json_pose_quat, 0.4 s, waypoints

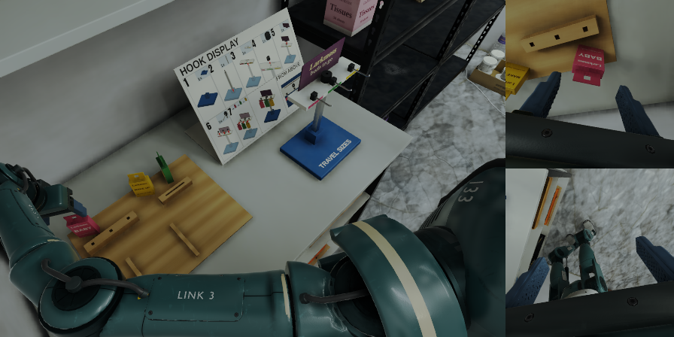R 330 -351 370, -3 2 -100, -37 -93 -1, 110. L 436 691 132, 24 -1 -97, 2 100 0, 70. Base. Camera 3 365 756, 56 -15 -81, -28 -96 -2
{"right": {"position": [0.330, -0.351, 0.370], "rotation": [0.009, -0.982, 0.186, 0.019], "gripper": 0.110}, "left": {"position": [0.436, 0.691, 0.132], "rotation": [0.122, 0.012, 0.992, -0.004], "gripper": 0.070}, "base": [0.000, 0.000, 0.000]}

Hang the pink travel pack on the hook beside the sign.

{"left": {"position": [0.452, 0.688, 0.068], "rotation": [0.130, 0.010, 0.991, -0.004]}}
